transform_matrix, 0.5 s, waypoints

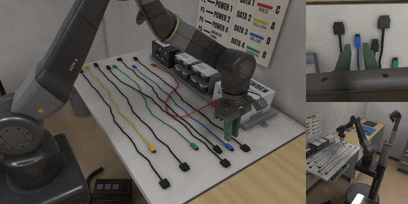R 599 -226 54, 1 -17 -99, -100 -8 0, 22. Base. Camera 114 -567 575, 41 69 -59, 86 -51 1
matrix: 0.079 -0.997 0.012 0.599 -0.982 -0.080 -0.170 -0.226 0.170 0.002 -0.985 0.054; gripper: 0.022
base: 0.000 0.000 0.000

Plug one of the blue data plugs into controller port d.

matrix: 0.028 -1.000 0.002 0.598 -0.985 -0.028 -0.170 -0.229 0.170 0.003 -0.986 0.015
